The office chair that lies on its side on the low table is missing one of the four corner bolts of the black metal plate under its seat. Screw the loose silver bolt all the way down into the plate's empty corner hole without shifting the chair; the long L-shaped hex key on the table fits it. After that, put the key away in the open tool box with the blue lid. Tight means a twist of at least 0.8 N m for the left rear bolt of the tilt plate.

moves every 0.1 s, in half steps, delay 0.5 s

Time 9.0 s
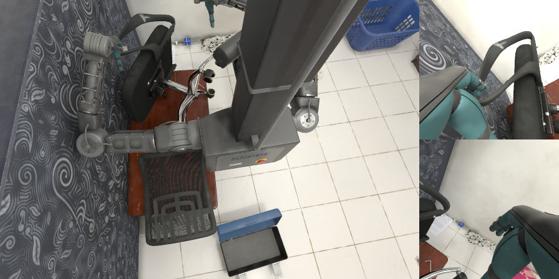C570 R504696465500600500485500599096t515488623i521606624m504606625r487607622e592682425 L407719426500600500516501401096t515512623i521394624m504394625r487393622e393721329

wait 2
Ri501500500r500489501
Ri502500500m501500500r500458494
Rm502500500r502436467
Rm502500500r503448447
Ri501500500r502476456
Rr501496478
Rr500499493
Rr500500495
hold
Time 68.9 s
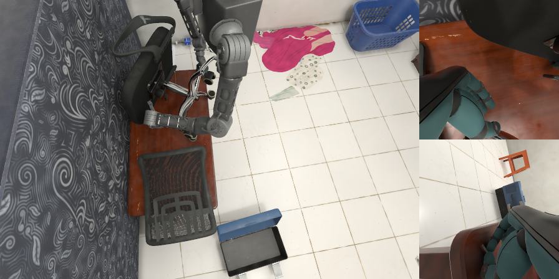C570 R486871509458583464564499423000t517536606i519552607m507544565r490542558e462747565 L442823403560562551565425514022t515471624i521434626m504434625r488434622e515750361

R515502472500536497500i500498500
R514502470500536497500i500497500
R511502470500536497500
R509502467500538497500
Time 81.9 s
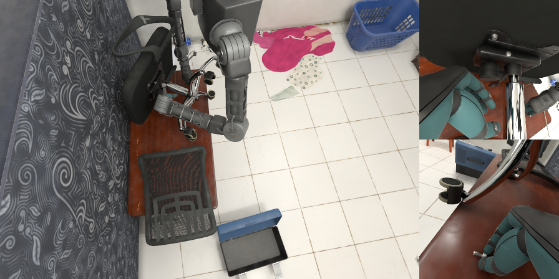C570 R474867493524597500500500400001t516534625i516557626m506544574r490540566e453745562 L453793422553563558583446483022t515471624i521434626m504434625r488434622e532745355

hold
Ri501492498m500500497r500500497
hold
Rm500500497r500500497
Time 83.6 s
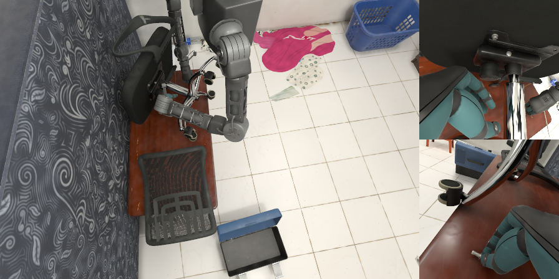C570 R474866492524597500500500400000t515541623i517551625m506545564r490543557e452744562 L453793421553563558583446483022t515471624i521434626m504434625r488434622e532745355

R511498504494496500500t500489501i498510501m500500504
R518496506490492501500i499510500m500500503r500499505
R515498506492494499500m500500502
R505498503m500500502
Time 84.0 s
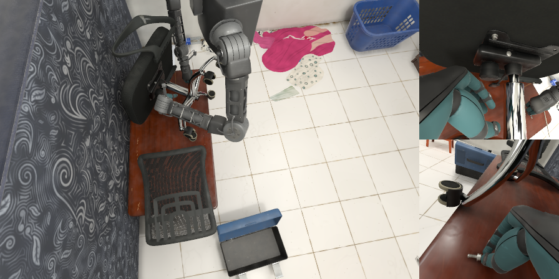C570 R474866492524597500500500400000t515541624i516553625m506544567r490542559e452744563 L453793421553563558583446483022t515471624i521434626m504434625r488434622e532745355

Rm500500502r500500501
Rm500500502
R500506500
R501510502
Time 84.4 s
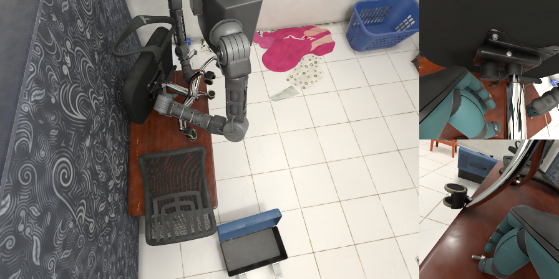C570 R476865493524597497504496400006t515531625i515562625m506544571r490540565e455744564 L453793421553563558583446483022t515471624i521434626m504434625r488434622e532745354

R502512499
R499510498
R499508498
R500506500
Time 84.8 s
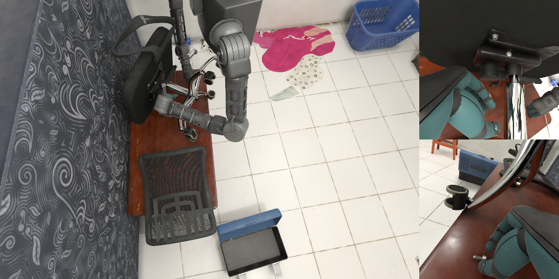C570 R476865493525597496504495400008t515530625i515564625m506544574r490540566e456744565 L453793421553563558583446483022t515471624i521434626m504434625r488434622e532745355

hold
R502506499
R502506499498500501500t499499500
hold
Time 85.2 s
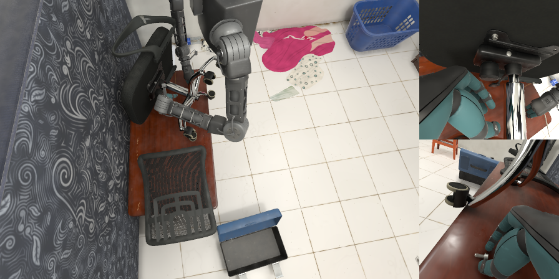C570 R476867493525597496504495400008t515530625i515564625m506544574r490540566e457746564 L453793421553563558583446483022t515471624i521434626m504434625r488434622e532745355

hold
R502504499t499503500i500496500
R501502502
Rt499504500i500496500
Rt499504500i501496500
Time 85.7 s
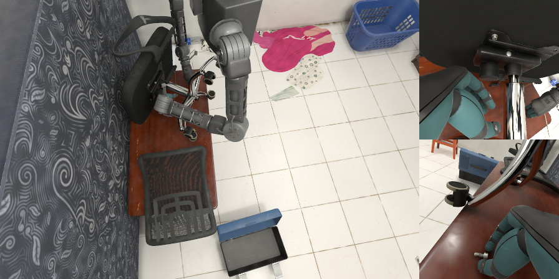C570 R476867493524597496504495400008t516531624i515564625m506544574r490540566e457746564 L453793422553563558583446483022t515471624i521434626m504434625r488434622e532745355

Rt499504500i500496500
Rt499504500i500496500
Rt499505500i499500500
Rt500504499i501497499r500500499
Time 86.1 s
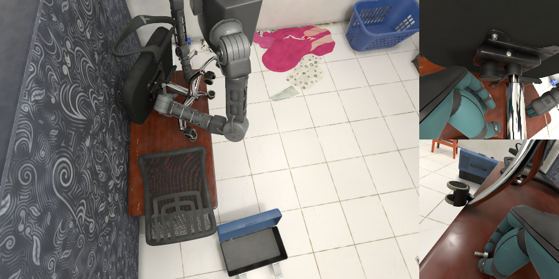C570 R476867493524597496504495400004t516533624i516561625m506544574r490540566e457746564 L453793421553563558583446483022t515471624i521434626m504434625r488434622e532745355

R502504496t500505498i501496498m500500498r500500497
Rt500506498i501493498m500500497
Ri500495499m500500497r500500497
Rm500500497r500500497
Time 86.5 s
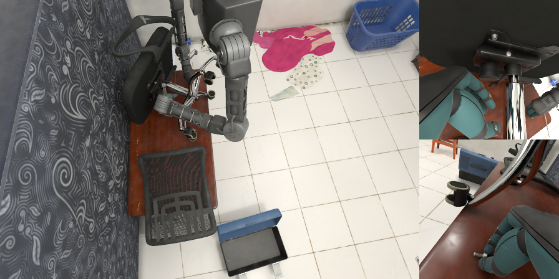C570 R476867494524597496504495400001t516534625i516558626m506544574r490540566e457745564 L453793422553563558583446483022t515471624i521434626m504434625r488434622e532745355

Rm500500497r500501498
hold
R502502499
R502498499
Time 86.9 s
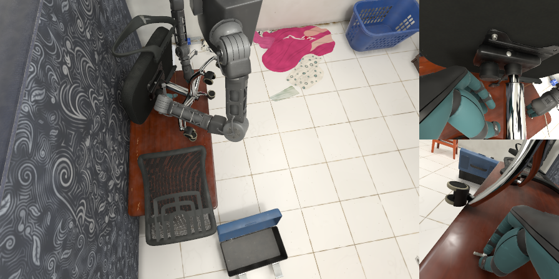C570 R476867493524597496504495400000t516535624i516556625m507544572r490540564e457746564 L453793421553563558583446483022t515471624i521434626m504434625r488434622e532745355

R502494499
R500492500
R500490500
Rr500500499
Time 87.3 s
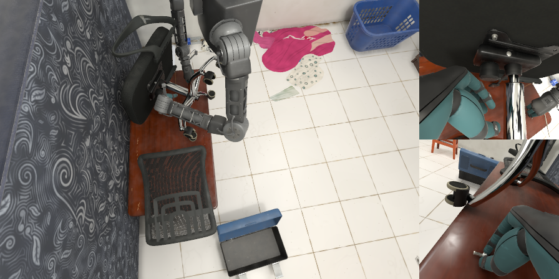C570 R476867493524597496504495400000t516536624i516556626m507544569r490541561e457746564 L453793421553563558583446483022t515471624i521434626m504434625r488434622e532745355

hold
R500500500
Rt499501501i500499501m500500506r500499506
R500494500t499502501i500498501r500499506
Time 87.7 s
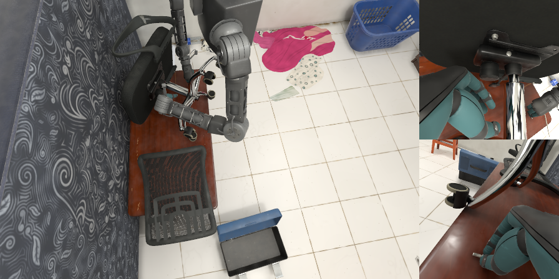C570 R476866493524597496504494400000t516539624i516554625m507544569r490541561e457745564 L453793421553563558583446483022t515471624i521434626m504434625r488434622e532745354

R500470500i500497500
R500448500t500502499r500500501
R500458503t500506498i501493498m500500498r500500498
R500482503i501494498m500500497r500500497
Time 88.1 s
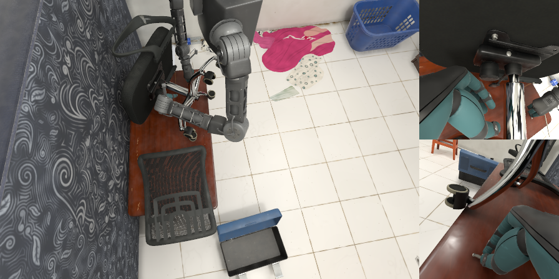C570 R476865493524597496504494400000t516540623i516553625m507544569r490541560e456744565 L453793421553563558583446483022t515471624i521434626m504434625r488434622e532745355

Rm500500497r500500497
Rm500500497r500500497
Rt500504499i500499500r500501499
Ri500501500m500500501r500500501
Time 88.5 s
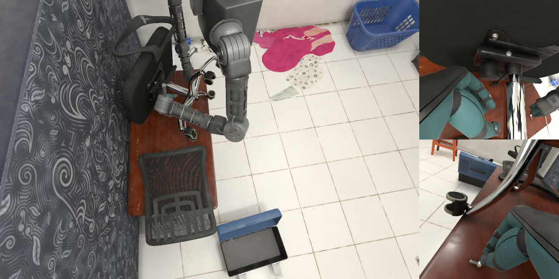C570 R476859493524597496504494400000t515540625i516552626m507544574r490540566e453741568 L453793421553563558583446483022t515471624i521434626m504434625r488434622e532745354

Rm500500503r500500503
Rt501507498i501497499m500500502r500500501
Rt500504499i500499500
Ri500501500r500500501
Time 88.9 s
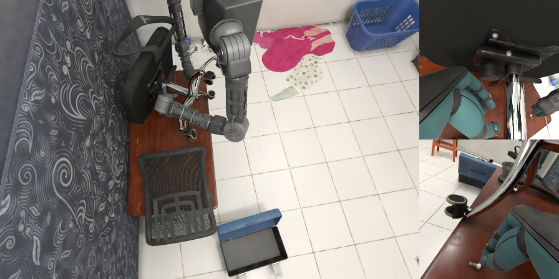C570 R477858493524597496504494400000t515539625i517550625m507544570r490540562e452739569 L453793421553563558583446483022t515471624i521434626m504434625r488434622e532745355

Ri500499500m500500501
Rt501506498i501496499m500500499r500499500
Ri501497499r500500499
Rt501506498i501496498m500500497r500500497
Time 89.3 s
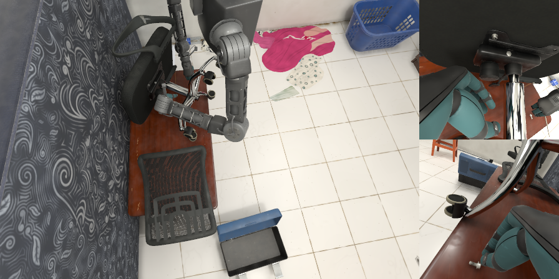C570 R476858493524597496504494400000t515540625i517550625m507544572r490541564e452739569 L453793421553563558583446483022t515471624i521434626m504434625r488434622e532745355

Ri500498499
Rt500495501i499511502m500500499r500500499
Rt500477503i498528504m500500502r500500501
Rt498457501i498549500m500500503r500500502
Rt501455498i499548496m500500504r500500503
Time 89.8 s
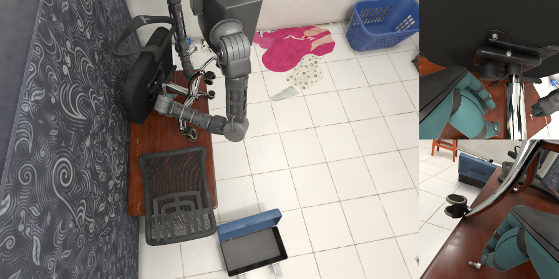C570 R476858493524597496504494400000t515540625i518551625m507544571r490540563e452739569 L453793421553563558583446483022t515471624i521434626m504434625r488434622e532745355

Rt501468495r500500503
Rt501484496
hold
hold
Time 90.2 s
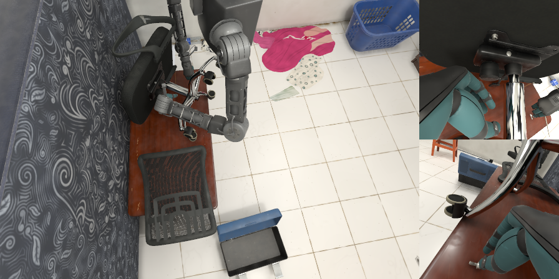C570 R476858493524597496504494400025t514520628i516575629m507544572r490540563e452739569 L453793421553563558583446483022t515471624i521434626m504434625r488434622e532745355

hold
R500502500t500515501i499490500
R500504500t500517501i499489500
R502506499501500502500t501515499i500489500
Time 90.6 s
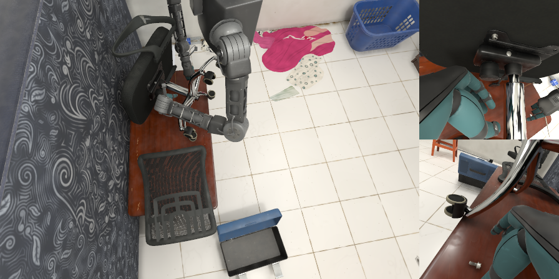C570 R476858493524597496504494400069t515488623i516601625m507544574r490540566e452739569 L453793421553563558583446483022t515471624i521434626m504434625r488434622e532745355

R502508499t500509494i500490489
R502510499501502502500t501511486i501488482
R500510500t501510485i501490484
R501508502t501511488i501491491
R500508500503500500500t501512494i501490498
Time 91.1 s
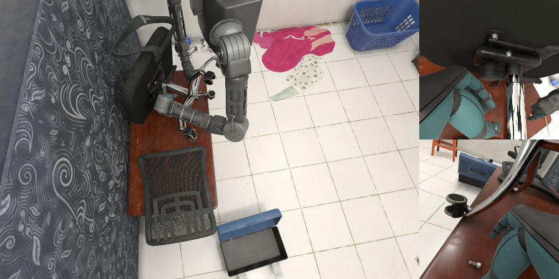C570 R476858493524597496504494400051t515501624i515591625m507544574r490540566e452740569 L453793421553563558583446483022t515471624i521434626m504434625r488434622e532745355

R500508500i502488500
R499510498t500504499i500500499
R503510500501502502500t500502499i500499499m500500498r500500499
R503510500t501504500i500497500m499500500r500499500
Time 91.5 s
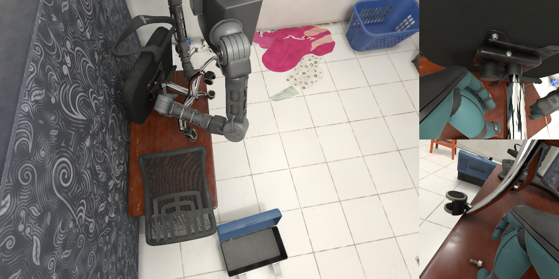C570 R477860493523597496503495400031t516515610i516578609m507544574r490540566e453741568 L453793421553563558583446483022t515471624i521434626m504434625r488434622e532745354

R502508499t500496500i501496500r500500499
R499508498t500499500i501493499m500500499r500500498
R500508500503500500500t500501500i500499500m500500501r500500501
R503510500503502500500t500504499i500498499m501500500r500500501
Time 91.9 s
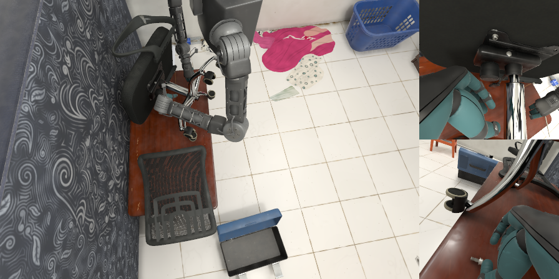C570 R476862493523597497503497400017t517524606i517569607m507544574r490540566e453742567 L453793421553563558583446483022t515471624i521434626m504434625r488434622e532745355

R502508499t501504500i500501501m500500501
R502508499501502502500t500501500i500499500
R500508500t500502499i500496499m500500498r500500498
R500510500501500502500t500501500i500499500m500500501r499500500
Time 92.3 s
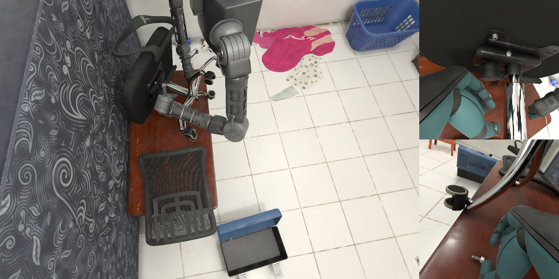C570 R477864493522597498502497400015t517524606i518564607m506544573r490540564e455743566 L453793421553563558583446483022t515471624i521434626m504434625r488434622e532745355

R500510500501500502500i500501501m500500501r500500501
R502508499r500500501
R500508500
R500506500503502500500
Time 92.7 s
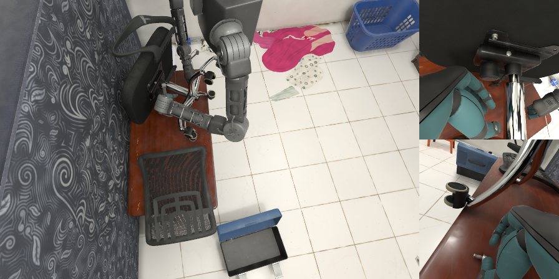C570 R477866493522598499501499400011t517528606i518564607m506544574r490540566e456744565 L453793421553563558583446483022t515471624i521434626m504434625r488434622e532745355

hold
R499500498500500500500
hold
hold
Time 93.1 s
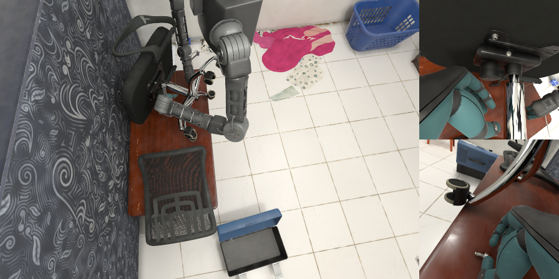C570 R477867493521598499501499400010t517529606i518564608m506544574r490540566e457745564 L453793421553563558583446483022t515471624i521434626m504434625r488434622e532745355

R502506499496500501500
R502514499493500501500
R504516502494500500500
R501514502
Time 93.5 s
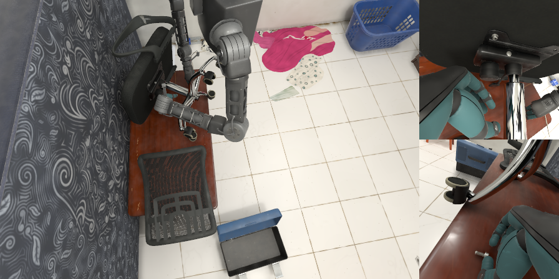C570 R477868493521598500500500400010t517529606i518565608m506544574r490540566e457746563 L453793421553563558583446483022t515471624i521434626m504434625r488434622e532745355

R498510501
R497508500
R500506500
R503506500
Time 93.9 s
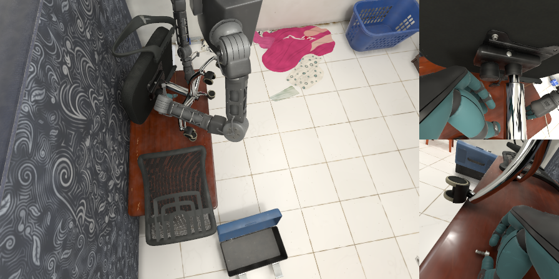C570 R477870493521598497501497400010t517529606i518565608m506544574r490540566e460747564 L453793421553563558583446483022t515471624i521434626m504434625r488434622e532745354

hold
R500502500
Rt500500501
hold
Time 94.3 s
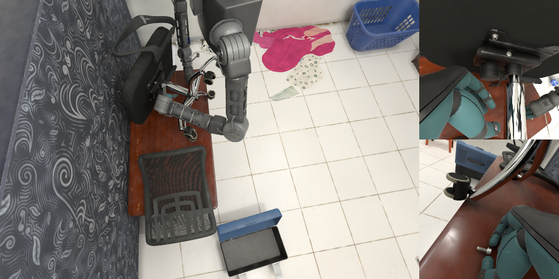C570 R477872493521598497501497400010t517529606i518565608m506544574r490540566e462748563 L453793421553563558583446483022t515471624i521434626m504434625r488434622e532745355

R500502500t500504501i500495500
Rt500505501
R499504498i501495500
Rt500503500i501494499
R500504497
Ri500495500
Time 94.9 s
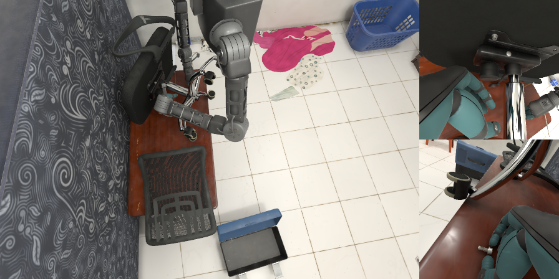C570 R477872493521598497501497400009t517529606i518564608m506544574r490540566e463749562 L453793421553563558583446483022t515471624i521434626m504434625r488434622e532745355

Rt500499500i500499499
Rt500501499i501498498m500500497r500500498
Rr500500497
Rt500503499i501497499m500500497
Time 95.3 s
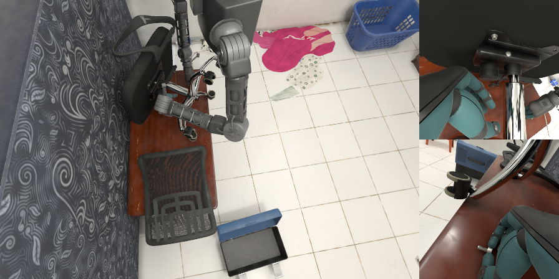C570 R477872493521598497500497400002t518534606i519558608m506544574r490540566e462749562 L453793422553563558583446483022t515471624i521434626m504434625r488434622e532745355

Rm500500497r500500497
Ri500497499m500500497r500500497
Rt500502500i500496499m500500497
Rm500500497r500500497
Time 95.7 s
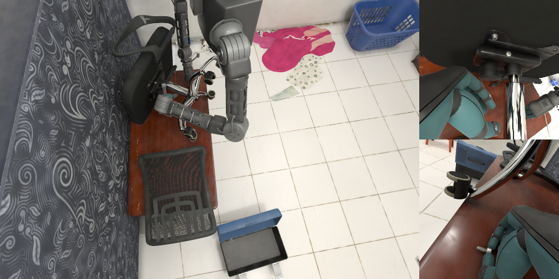C570 R477872493521598497501497400001t518534605i519556607m506544572r490540564e463749562 L453793421553563558583446483022t515471624i521434626m504434625r488434622e532745355

R502496499m500500497
R500490500
R500488500m500501498r500501499
R500488500t499501500i500498499m500501500r500502500
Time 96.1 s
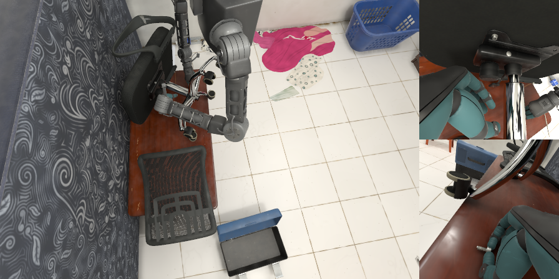C570 R477872493521598497501497400000t518535605i519556607m506544569r490540561e463749562 L453793421553563558583446483022t515471624i521434626m504434625r488434622e532745355

R500492500m500500501
Rr500500501
Rt500501499m500499502
hold
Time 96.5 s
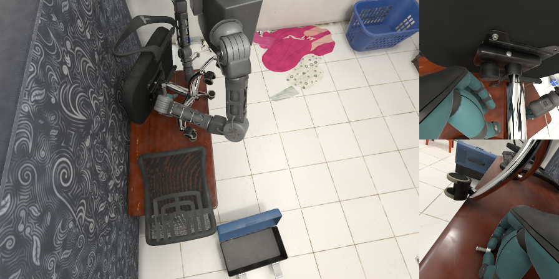C570 R477871493521598497501497400000t518535606i519555608m506544566r490540559e462748563 L453793421553563558583446483022t515471624i521434626m504434625r488434622e532745355

R500498500
R500492500505504506500
R500486497512508511500
R503484497518510519500
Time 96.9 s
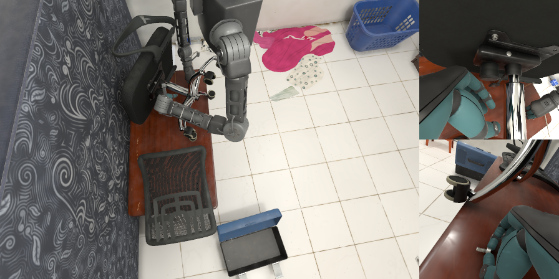C570 R477870493521598497500497400001t517534606i519556608m506544566r490542559e461747564 L453793421553563558583446483022t515471624i521434626m504434625r488434622e532745355

R503484495521512522500
R505486496523514525500
R506490498525516523500e498506491
R506492498523514525500e507512486
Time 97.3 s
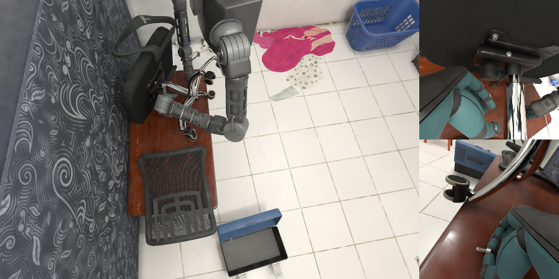C570 R477869493518598499499499400000t517534606i519556608m506543568r490541559e461747564 L453793421553563558583446483022t515471624i521434626m504434625r488434622e532745355

R502494496519512529500e518516487
R500496497509506532500
R497498500500500534500
R496498501497496537500
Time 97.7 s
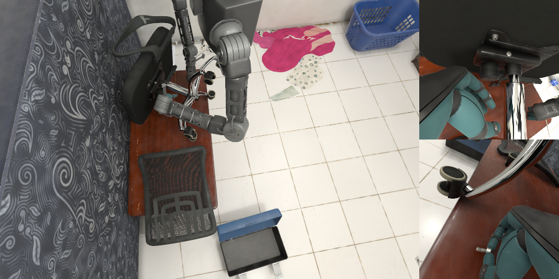C570 R477866493503599512489513401000t517534606i519556608m506543568r490541559e459745565 L453793421553563558583446483022t515471624i521434626m504434625r488434622e532745355

R494498500497494537500
R496498498494494536500
R494500500494494536500
R494500500494494536500
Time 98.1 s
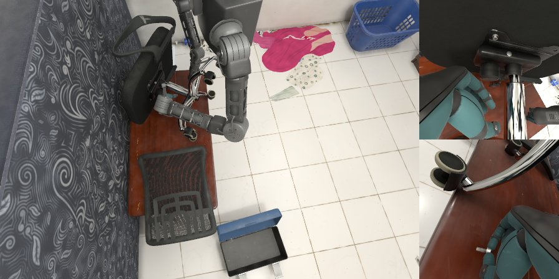C570 R477865492485596522479519404000t517534606i519556608m506543568r490541559e462748563 L453793421553563558583446483022t515471624i521434626m504434625r488434622e532746354

R494500500495494538500
R493500498494494536500
R494502500495494535500
R494502500495496535500
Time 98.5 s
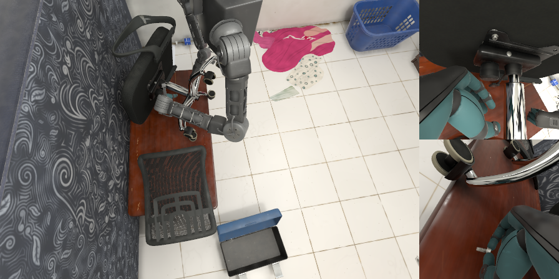C570 R475864492460590518479510403000t517534606i519556608m506543568r490541559e470750563 L453793421553563558583446483022t515471624i521434626m504434625r488434622e532746354

R494502500495496538500
R494502500494494536500
R493502498495494535500
R494500500496496529500
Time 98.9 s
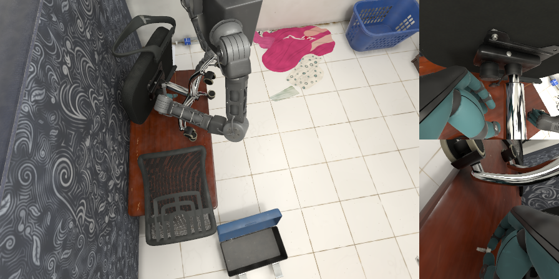C570 R473863492438577513482501402000t517534606i519556608m506543568r490541559e475754559 L453793421553563558583446483022t515471624i521434626m504434625r488434622e532746354

R496502498496498524500
R497508500499498514500
R497512500
R498514501
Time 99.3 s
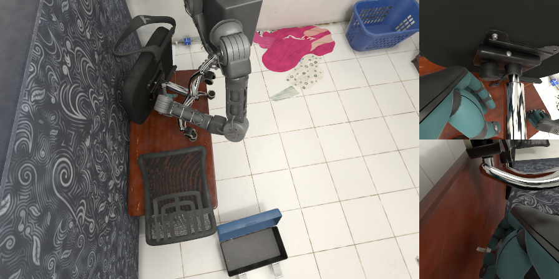C570 R471863491420560507487493401000t517534606i519556608m506543568r490541559e481758551 L453793421553563558582446483022t515471624i521434626m504434625r488434622e532746354

R498512501
R502508499t501501499r500500501
hold
hold
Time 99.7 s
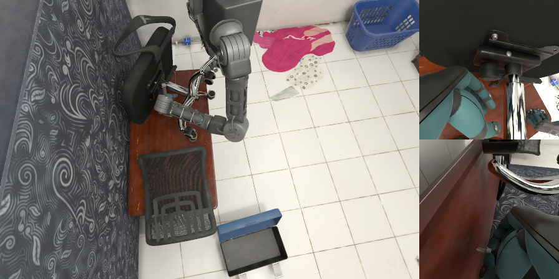C570 R470864491412547504490490401000t517534606i519556608m506543568r490541559e486760543 L453793421553563558583446483022t515471624i521434626m504434625r488434622e532746354

hold
R501500504503496503500
R505500506507492505500
R507500505508488506500
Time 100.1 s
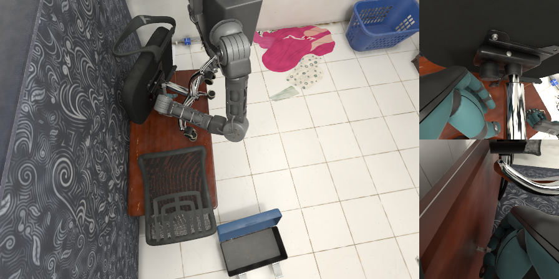C570 R469866491412548504490490401000t518534606i519556608m506543568r490541560e488761540 L453793421553563558583446483022t515471624i521434626m504434625r488434622e532746354

R507500505507490505500
R503500503504494505500
R501500502501498502500
R502500499
